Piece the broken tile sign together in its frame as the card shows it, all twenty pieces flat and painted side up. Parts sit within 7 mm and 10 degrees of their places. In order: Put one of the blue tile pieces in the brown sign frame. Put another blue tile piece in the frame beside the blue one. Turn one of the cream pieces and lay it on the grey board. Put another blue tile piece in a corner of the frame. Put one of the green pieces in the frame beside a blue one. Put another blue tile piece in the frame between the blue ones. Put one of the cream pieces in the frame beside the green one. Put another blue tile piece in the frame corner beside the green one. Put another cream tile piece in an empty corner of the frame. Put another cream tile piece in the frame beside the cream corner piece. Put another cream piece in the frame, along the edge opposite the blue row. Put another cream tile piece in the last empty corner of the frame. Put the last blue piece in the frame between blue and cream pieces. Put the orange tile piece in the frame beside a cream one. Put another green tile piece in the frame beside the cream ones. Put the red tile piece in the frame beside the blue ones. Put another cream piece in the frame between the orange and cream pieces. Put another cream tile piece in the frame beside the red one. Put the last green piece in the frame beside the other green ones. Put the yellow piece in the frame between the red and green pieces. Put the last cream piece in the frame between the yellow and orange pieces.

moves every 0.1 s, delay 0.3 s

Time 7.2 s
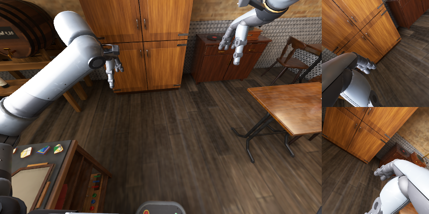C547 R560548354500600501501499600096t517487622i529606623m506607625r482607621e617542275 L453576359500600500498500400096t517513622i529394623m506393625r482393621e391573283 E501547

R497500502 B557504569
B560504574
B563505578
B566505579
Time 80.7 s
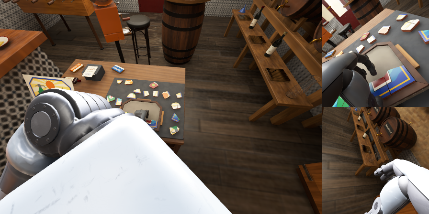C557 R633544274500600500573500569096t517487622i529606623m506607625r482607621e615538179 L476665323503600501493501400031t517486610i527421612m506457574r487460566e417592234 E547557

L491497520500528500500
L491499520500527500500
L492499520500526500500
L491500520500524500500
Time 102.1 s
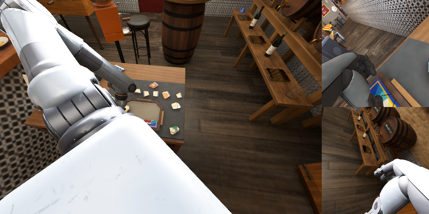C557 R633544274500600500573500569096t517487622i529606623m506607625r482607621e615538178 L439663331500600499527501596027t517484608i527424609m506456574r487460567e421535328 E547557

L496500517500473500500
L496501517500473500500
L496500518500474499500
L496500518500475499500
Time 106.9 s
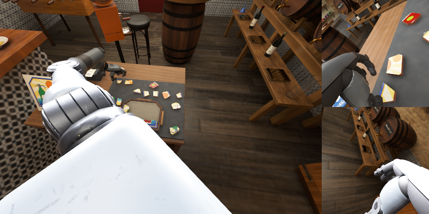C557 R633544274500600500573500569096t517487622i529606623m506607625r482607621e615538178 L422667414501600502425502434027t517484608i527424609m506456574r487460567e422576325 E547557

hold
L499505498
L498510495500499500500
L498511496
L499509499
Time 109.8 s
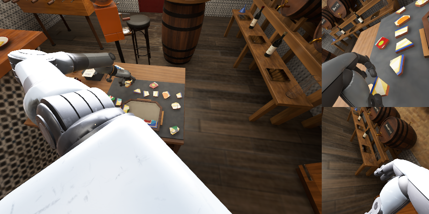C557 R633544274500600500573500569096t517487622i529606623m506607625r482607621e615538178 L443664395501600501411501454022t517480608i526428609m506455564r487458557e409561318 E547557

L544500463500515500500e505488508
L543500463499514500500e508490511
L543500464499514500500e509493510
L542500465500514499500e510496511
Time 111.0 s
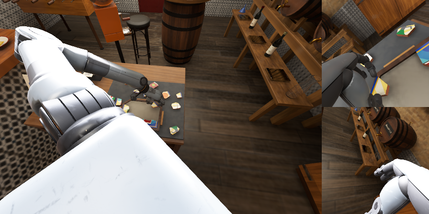C557 R633544274500600500573500569096t517487622i529606623m506607625r482607621e615538178 L492666354501600500400501507022t517480608i526428609m506455564r486458557e416552326 E547557

hold
L499498504
L499496506
L499498505
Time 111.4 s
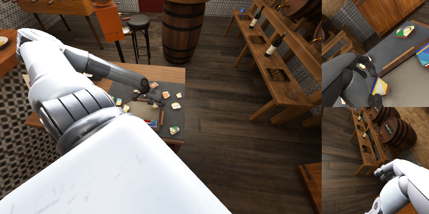C557 R633544274500600500573500569096t517487622i529606623m506607625r482607621e615538178 L493666354502600500400502508022t517480608i526428609m506455564r486458557e416553326 E547557

L500502502
L500505500
L500507500
L500507501
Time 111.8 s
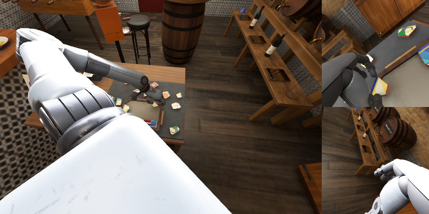C557 R633544274500600500573500569096t517487622i529606623m506607625r482607621e615538178 L493665355502600500400502508022t517480608i526428609m506455564r486458557e416553326 E547557

L500506501
L500504500
L500502500t501495499i499506498
Lt501498500i500502500
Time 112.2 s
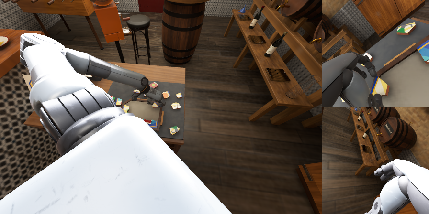C557 R633544274500600500573500569096t517487622i529606623m506607625r482607621e615538178 L493668356502600500400502508022t517480608i526428609m506455564r486458557e416556326 E547557

Lt500501500i500499500
Lt500502500i500498500
Lt500503500i500497500
Lt500501500m500501503r500501503
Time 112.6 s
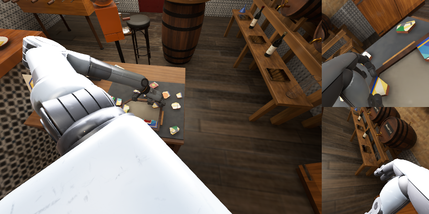C557 R633544274500600500573500569096t517487622i529606623m506607625r482607621e615538178 L493669356502600500400502508022t517480608i526428609m506455564r486458557e416558326 E547557

Lm500501507r500501505
L500496499m500502507r500501505
L502491500t500498500i500502500m500500508r500501508
L510487506500498500500t501497500i500503499r500501505
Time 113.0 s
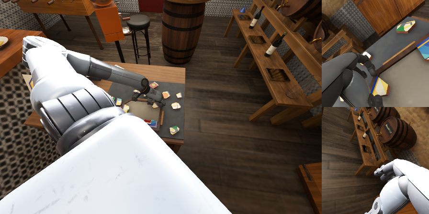C557 R633544274500600500573500569096t517487622i529606623m506607625r482607621e615538178 L493669356502600500400502508026t517483608i526426610m506455564r487458557e416558326 E547557

L521486513500495500500t500498500i500502500r500501504
L535490521500492500500t500498499i500502499r500500501
L546496527500488500500t500500499i500499500r500500501
L551499529500485500500i500499500
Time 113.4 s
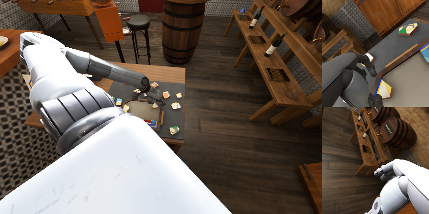C557 R633544274500600500573500569096t517487622i529606623m506607625r482607621e615538178 L495666357502600500400502507023t517481608i526427609m506457573r487460565e417555326 E547557

L551500529500482499500t500501500i500499500
L547504527501481499500
L540509524501481499500
L530510519501484500500
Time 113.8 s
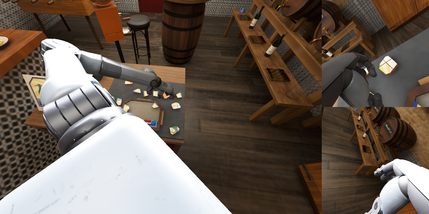C557 R633544274500600500573500569096t517487622i529606623m506607625r482607621e615538178 L513663367501600500400501491021t517480607i526427609m506456574r487460567e424564331 E547557

L519508512501489500500
L509504506
L502501502501498499500
hold
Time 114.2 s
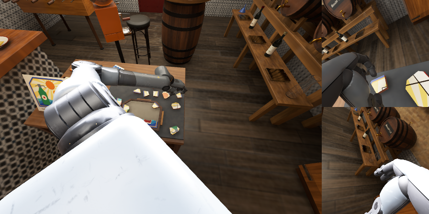C557 R633544274500600500573500569096t517487622i529606623m506607625r482607621e615538178 L530666377501600500406501465022t517480607i526427609m506456574r487460567e434582331 E547557

hold
hold
Le500512492
L501500500e501523485
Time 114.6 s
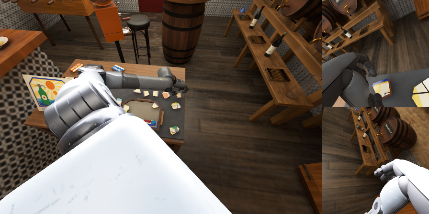C557 R633544274500600500573500569096t517487622i529606623m506607625r482607621e615538178 L533667378502600500408502461022t517480607i526427609m506456574r487460567e436586331 E547557

Le502528481
Le504529479
Le507528478
Le510528478
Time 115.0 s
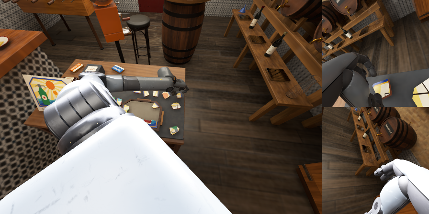C557 R633544274500600500573500569096t517487622i529606623m506607625r482607621e615538178 L533667378502600500408502461022t517480607i526427609m506456574r487460567e435591327 E547557

L500500501501500501500e513527477
Le511520482
hold
hold
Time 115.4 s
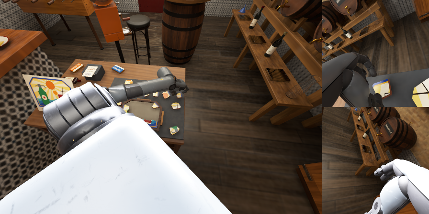C557 R633544274500600500573500569096t517487622i529606623m506607625r482607621e615538178 L533667378502600500408502461022t517480607i526427609m506456574r487460567e438603318 E547557

hold
L500507498500501499500
L501513497
L501513497
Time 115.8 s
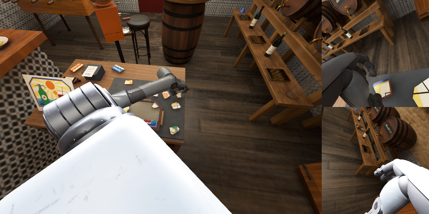C557 R633544274500600500573500569096t517487622i529606623m506607625r482607621e615538178 L533667378501600501408502461022t517480607i526427609m506456574r487460567e441608314 E547557

L501509500
L500505500
hold
hold
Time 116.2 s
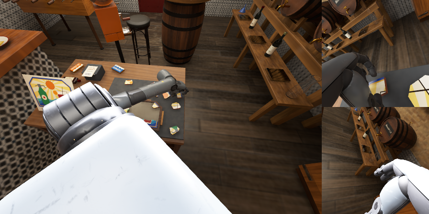C557 R633544274500600500573500569096t517487622i529606623m506607625r482607621e615538178 L533671377502600501408502462022t517480607i526427609m506456574r487460567e442608313 E547557

Lt500498500i500503500
Lt500495500i500505500
hold
Li500505500
Lt500502500i500501500
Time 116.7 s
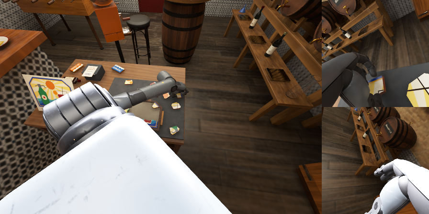C557 R633544274500600500573500569096t517487622i529606623m506607625r482607621e615538178 L533673377502600501408502461022t517480607i526427609m506456574r487460567e442609313 E547557

Lt500500499i500503499m500500499r500500499
Lt501497499i500505498m500500497r500500497
Lt501495499i500505498
Lm500500497r500500497
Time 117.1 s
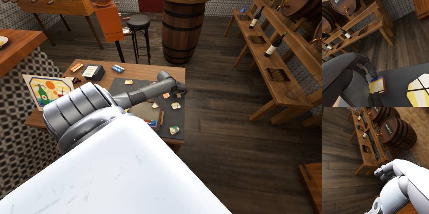C557 R633544274500600500573500569096t517487622i529606623m506607625r482607621e615538178 L533672377502600501408502461017t517477608i526431609m506456574r487460567e442609313 E547557

Lt501494498i500507497m500500497r500500497
L500499500m500500497r500500497
L500494500m500500497r500500497
L499487499
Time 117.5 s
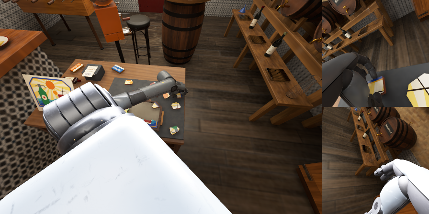C557 R633544274500600500573500569096t517487622i529606623m506607625r482607621e615538178 L533672377502600501408502461017t517478608i526432609m506456572r487460564e442609313 E547557

L492481493500502500500t501494498m500500497r500500497
L483480485500503501500
L473485476499505500500
L466490470499506500500m500500497r500499498
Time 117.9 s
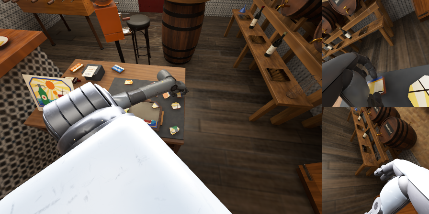C557 R633544274500600500573500569096t517487622i529606623m506607625r482607621e615538178 L533670377502600501408502461017t517477608i526432609m506456568r487460560e441608313 E547557

L462496466500507500500
L461499466500507500500
L462501466499507500500m500499499r500498499e465481474
L463501467499507501500e468480474
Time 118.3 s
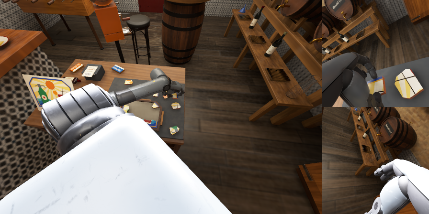C557 R633544274500600500573500569096t517487622i529606623m506607625r482607621e615538178 L522663368502600501406502467017t517477608i526432609m506456565r487460558e428603308 E547557

L465503470499506500500
L469504474499505500500
L477505481499504500500
L485506487
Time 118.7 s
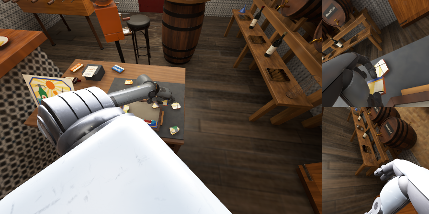C557 R633544274500600500573500569096t517487622i529606623m506607625r482607621e615538178 L506663354502600501403502477017t517477608i526432609m506455563r486457556e412596297 E547557

L493504494
L498501498500501501500
hold
hold
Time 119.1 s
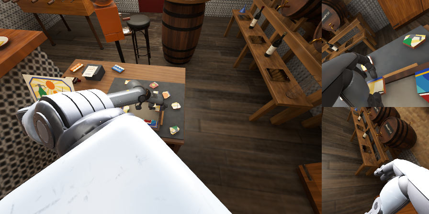C557 R633544274500600500573500569096t517487622i529606623m506607625r482607621e615538178 L495664346503600500402503482017t517477608i526432609m506455563r486457556e405589290 E547557

L498502501499499500500
L497504502500498500500
L498505502
L499506500
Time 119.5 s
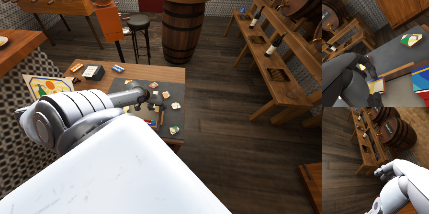C557 R633544274500600500573500569096t517487622i529606623m506607625r482607621e615538178 L494665345502600500401502483017t517477608i526432609m506455563r486457556e405588290 E547557

L500506501
L500506502
L500504501
L500503500t501495498i500505498
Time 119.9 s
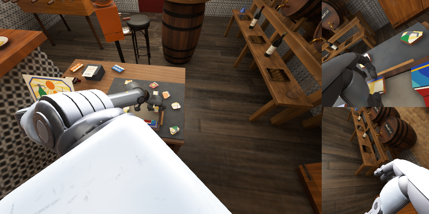C557 R633544274500600500573500569096t517487622i529606623m506607625r482607621e615538178 L494667345502600500402502481017t517477608i526432609m506455563r486457556e405589289 E547557

Lt500498499i500502499
Lt500501500i500499500
Lt500502500i500499500
Lt500503500i500498500
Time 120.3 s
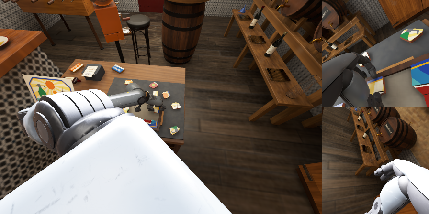C557 R633544274500600500573500569096t517487622i529606623m506607625r482607621e615538178 L494669346502600500402502481017t517477608i526432609m506455563r486457556e406590290 E547557

Lt500502500i500497500m500501503r500501503
L500499500m500500506r500501505
L500495500m500500506r500501505
L500491501t501501500i500499500m500500506r500501505
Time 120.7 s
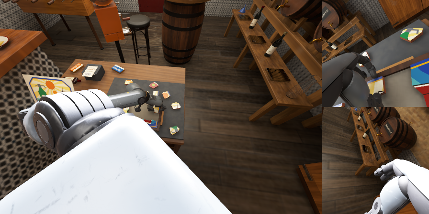C557 R633544274500600500573500569096t517487622i529606623m506607625r482607621e615538178 L494669346502600500402502481020t517479608i526430609m506455563r486457556e406590290 E547557

L500487509i500499500m500500505r500501505
L499485520m500501505r500501505
L498490534
L497496543500499500500
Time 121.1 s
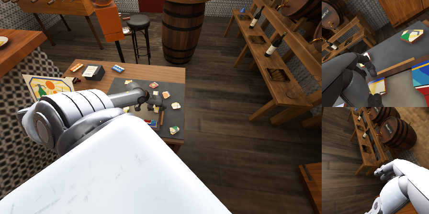C557 R633544274500600500573500569096t517487622i529606623m506607625r482607621e615538178 L494667346502600500402502481022t517480608i526428609m506455569r487458562e405589290 E547557

L496499548m500500501
L496501548
L497505544
L497508538
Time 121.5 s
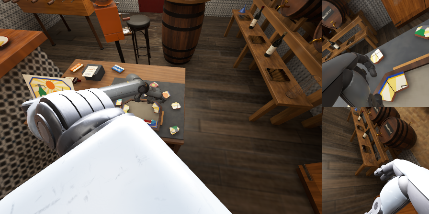C557 R633544274500600500573500569096t517487622i529606623m506607625r482607621e615538178 L493663359502600500402502481022t517481608i526427609m506456574r487459566e407588298 E547557

L497508527
L498506518
L499503508
hold
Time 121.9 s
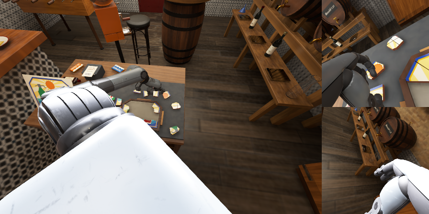C557 R633544274500600500573500569096t517487622i529606623m506607625r482607621e615538178 L491665378502600500402502481022t517481608i526427609m506456575r487459566e415590309 E547557

hold
L500507499
L500514498
L500514499
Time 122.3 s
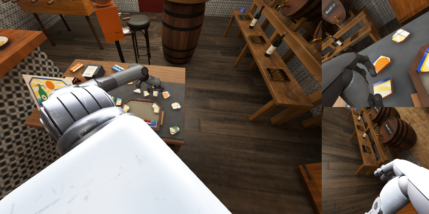C557 R633544274500600500573500569096t517487622i529606623m506607625r482607621e615538178 L491667382502600500402502481022t517481608i526427609m506456575r487459566e418591312 E547557

L500510500t500497500i500503500
Lt500495500i500505500
Li500505500
Li500505500
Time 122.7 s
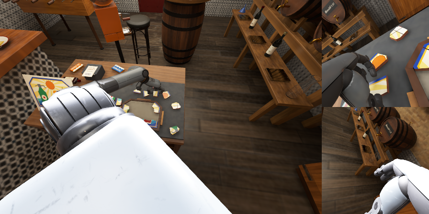C557 R633544274500600500573500569096t517487622i529606623m506607625r482607621e615538178 L491671382502600500402502481022t517481608i526427609m506456575r487459566e419593311 E547557

Lt500501499i500501499
Lt500499499i500504498m500500499r500500499
Lt501496498i500505497m500500497r500500497
Lt501495499
